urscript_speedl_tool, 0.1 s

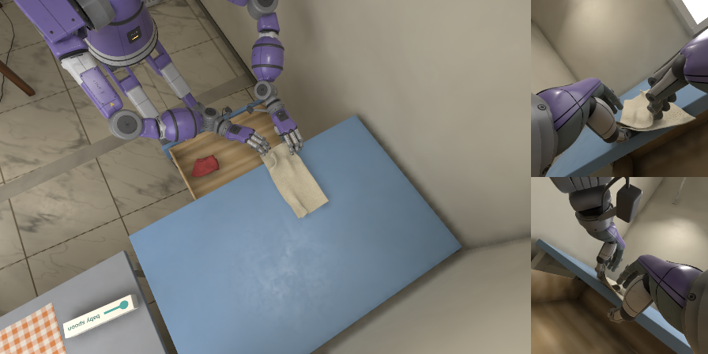R -7 996 503, 67 64 -39, 55 -77 -32, 54, tips 15 12 124, 21 81 126, 4 81 125, -13 82 122. L 95 966 488, 31 78 -55, -38 63 68, 41, tips 15 -18 124, 21 -74 125, 4 -74 125, -13 -74 121. Base. Camera 1785, 1 93 36, 100 -1 0

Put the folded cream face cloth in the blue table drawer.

speedl(in_tool([0.000, 0.000, 0.000, 0.00, 0.00, 0.00]), a=5) # right
rq_move(112) # right
set_thumb([0.000, 0.000, 0.000]) # right
set_index([0.000, 0.000, 0.000]) # right
set_middle([0.000, 0.000, 0.000]) # right
set_ring([0.000, 0.000, 0.000]) # right
speedl(in_tool([0.000, 0.013, 0.016, -0.21, -0.01, -0.01]), a=5) # left
rq_move(157) # left
set_thumb([0.000, 0.019, 0.000]) # left
set_index([0.000, 0.000, 0.000]) # left
set_middle([-0.002, 0.012, 0.000]) # left
set_ring([0.000, -0.025, 0.000]) # left
set_base([0.000, 0.000, 0.00])
